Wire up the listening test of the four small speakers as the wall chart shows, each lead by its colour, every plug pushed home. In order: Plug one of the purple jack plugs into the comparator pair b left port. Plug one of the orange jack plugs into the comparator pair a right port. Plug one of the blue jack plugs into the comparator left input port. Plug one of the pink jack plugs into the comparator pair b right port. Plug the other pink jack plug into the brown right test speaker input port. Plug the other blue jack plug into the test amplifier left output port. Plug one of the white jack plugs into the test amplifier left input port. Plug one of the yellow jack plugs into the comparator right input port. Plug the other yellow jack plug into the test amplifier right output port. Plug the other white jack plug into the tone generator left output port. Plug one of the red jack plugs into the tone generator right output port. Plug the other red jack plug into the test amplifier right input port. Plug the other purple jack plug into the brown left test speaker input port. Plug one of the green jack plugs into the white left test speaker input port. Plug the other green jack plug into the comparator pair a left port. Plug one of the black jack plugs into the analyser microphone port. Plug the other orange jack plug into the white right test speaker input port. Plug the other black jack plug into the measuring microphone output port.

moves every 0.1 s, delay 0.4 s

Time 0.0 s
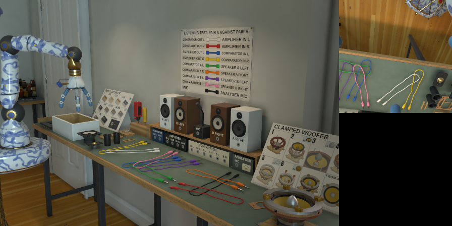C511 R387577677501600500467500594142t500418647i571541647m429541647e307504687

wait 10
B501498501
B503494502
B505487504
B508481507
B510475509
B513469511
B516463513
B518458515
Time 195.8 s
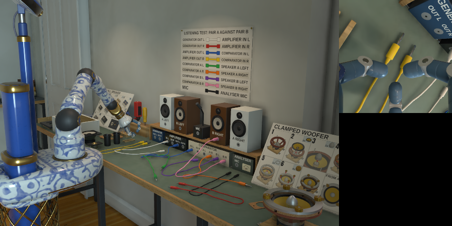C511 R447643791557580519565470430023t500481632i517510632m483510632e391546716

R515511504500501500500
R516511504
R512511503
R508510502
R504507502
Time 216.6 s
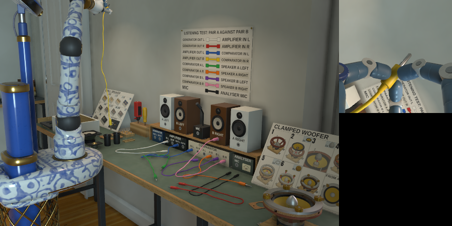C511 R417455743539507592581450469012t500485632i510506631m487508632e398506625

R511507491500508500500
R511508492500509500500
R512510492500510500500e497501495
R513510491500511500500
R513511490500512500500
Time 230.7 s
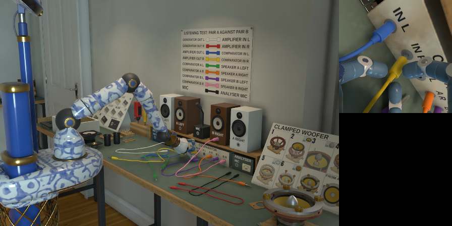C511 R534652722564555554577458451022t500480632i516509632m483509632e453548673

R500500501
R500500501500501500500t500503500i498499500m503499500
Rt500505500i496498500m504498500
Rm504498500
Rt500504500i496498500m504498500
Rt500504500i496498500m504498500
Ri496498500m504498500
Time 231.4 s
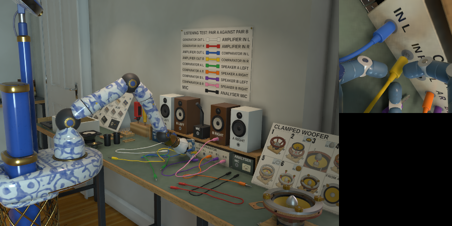C511 R534652723565554554576458451022t500481632i516509632m483509632e453548674

Rt500504500i496497500m504498500
Rt500499501i496497501m500500499
R500500501t500503498i496497497m505497496
hold
Rt500504498i496497496m506497497
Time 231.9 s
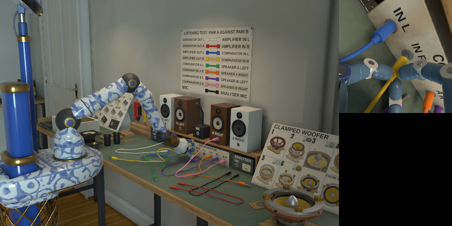C511 R534652722565554553576458451009t500487632i510506632m489506633e453548674

hold
R501500501i497498498
R503499502
R505499504
R508499506
R509499507
R510499509i498499499
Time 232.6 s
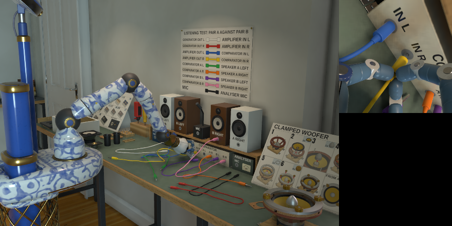C511 R534652722565555553576458451006t500489632i508505632m490506632e453548674

R510500508
R508500507
R507500506i497498499
R507500507
hold
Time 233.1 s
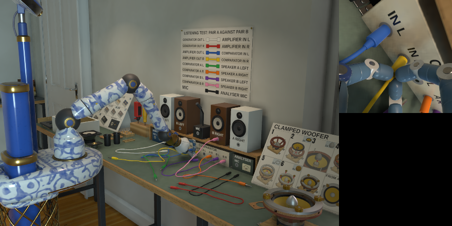C511 R536652724565555553576458451006t500488632i508504631m490506632e454549674

hold
R504500504
R502500502t500503499i498499499m505498498
Rt500501499i499500499m502499499
R502500502t500499500i501500500m500500499
Rt500498500i501501500m499501500
R501500502t500497500i502501500m498501500
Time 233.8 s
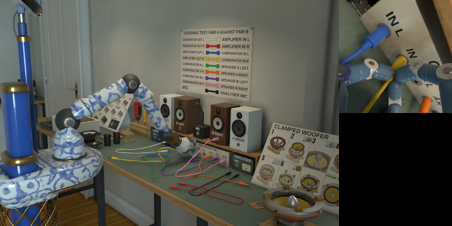C511 R536652724565555553576458451006t500488632i507504631m489506632e454550674

Rt500497500i503502500m497502500
Rt500495500i506503500m495503501
Ri507504501m495504501
Rt500497501m497503501
Rt500498501
Ri502501501
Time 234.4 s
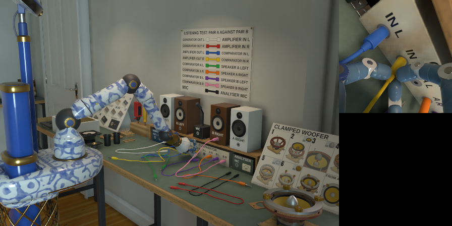C511 R537652725565554553576458451010t500485632i509505631m488506631e454550674

R499500499t500499501
R498500499t500496501i503502501m498501500
R497497498t500489500i508505500m493504500
R496495496t500482500i512507501m488506501
R494492494t500479506i515509508m485508508
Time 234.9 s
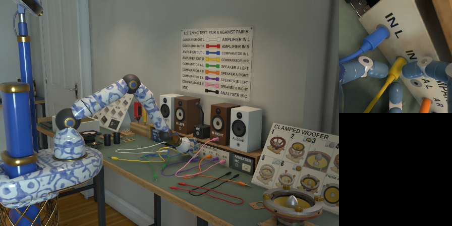C511 R537652725565554553576458451021t500481632i516509632m483510632e454550674

R492489493t500473512i515509513m487507511
R491488493t500478511m489506511
R491489494t500488506
R492491495t500500501
R494493496t500507499
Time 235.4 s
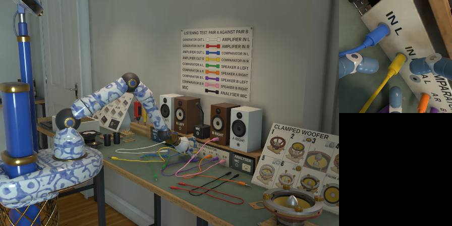C511 R535650723565554553576458451048t500465634i526515634m474515634e453547673

Rt500510499
Rt500508500
Rt500504501
R499499499
R497496497
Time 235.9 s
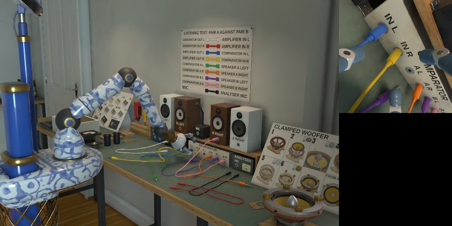C511 R530645720565554553576458451075t500449645i537522645m462521645e450541671

R494492495
R490488492
R486485489
R485484487
R486485488
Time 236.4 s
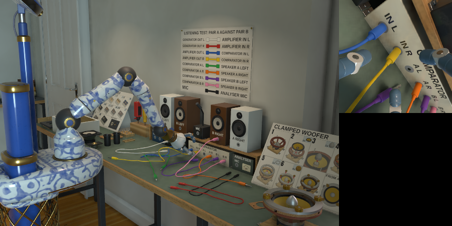C511 R530644719565554553576458451070t500457645i537522645m462521645e449540670

R489488491
R492491494
R496495497
hold
R500500500
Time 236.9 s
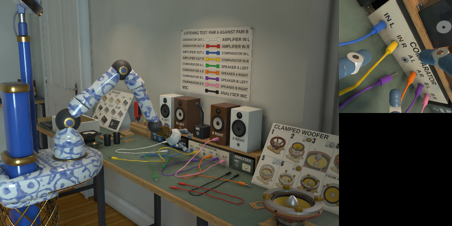C511 R523636713565554553576458450070t500457645i537522645m462521645e444531666

hold
Rt500503497i497498497m503499497
R498499499500499500500t500507493i493496490m508496490
R497499499500497500500t500512489i490494488m511494488
R494499500500495501500t500512490i491495490m510495490
R491499500499492501500t500509494i491495495m509495495
R487499499498489501500i491495499m508495499
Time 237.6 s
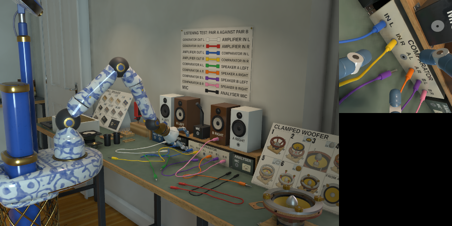C511 R521634712565554553576458451069t500457645i537521645m463521645e442529665

R483500499498487501500i495497500m504497500
R480501499498485501500t500502499i496497500m504497500e500497488
R477501499497482501500t500505500i496498500m504498500e500497488
R475502499497481501500t500507500e500497488
R474502498497481501500t500505500
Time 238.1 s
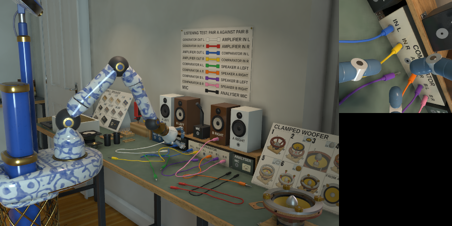C511 R516633712557556560582458461037t500473633i523513633m478513633e442528660

R473503499497481500500t500499499i499499499
R472502499497481500500t500502498i495497497m505497497
R473502499496481500500t500501500i500499500m500500499
R473502499496481500500t500502499i497498498m503498498
R473503500496481500500t500501501i502501501m498501501
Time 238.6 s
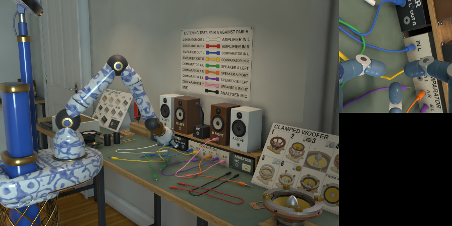C511 R503634711536560571590457490025t500479633i517510633m483510633e441526654

R473503500496481501500
R473502500496482501500
R472502500497481500500
R472502500497481500500
R473503500496481500500
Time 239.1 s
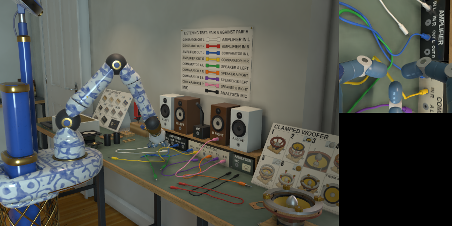C511 R487636711511565575587457524020t500480632i515508631m485509631e440525653

R473502500496481500500
R472502501496481500500
R472502501496482500500
R473502501496482500500
R473502501496481500500
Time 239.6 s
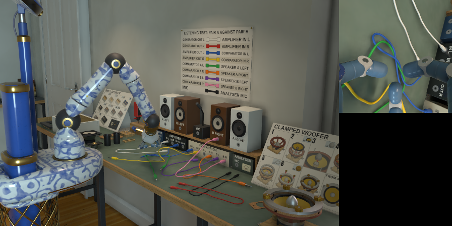C511 R472637711486570570573459555022t500480632i516509632m484509632e439524655

R473502501496481500500
R473502500497481500500
R474502500497482500500
R475503501497483499500
R476504502497483499500
